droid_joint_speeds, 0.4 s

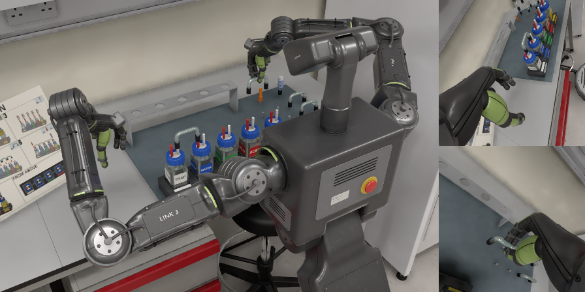R joints 111 38 -98 101 75 -76 65, 543 -136 226, -2 0 -100, 100 -1 -2, 7, tips 15 33 124, 23 56 125, 6 55 125, -10 42 57, -22 41 52. L joints 151 98 -111 106 115 -98 -27, 319 428 283, -1 1 -100, -68 73 1, 60, tips 15 -9 124, 24 -85 125, 6 -85 126, -10 -40 66, -22 -40 59. Torso joints 456. Base. Camera -669 663 1038, 70 -38 -60, -49 -87 -2

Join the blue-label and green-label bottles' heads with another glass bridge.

[0.12, -0.55, 0.10, 0.26, 0.03, -0.33, 0.78, 1.00, 0.000, 0.000, 0.000, 0.000, 0.000, 0.000, 0.000, 0.000, 0.000, 0.000, 0.000, 0.000, -0.001, 0.004, -0.004, 0.00, 0.00, 0.00, 0.00, 0.00, 0.00, 0.00, 0.37, 0.000, 0.000, 0.000, 0.000, 0.000, 0.000, 0.000, 0.000, 0.000, 0.000, 0.000, 0.000, 0.000, 0.000, 0.000, 0.000, 0.000, 0.000, 0.000]
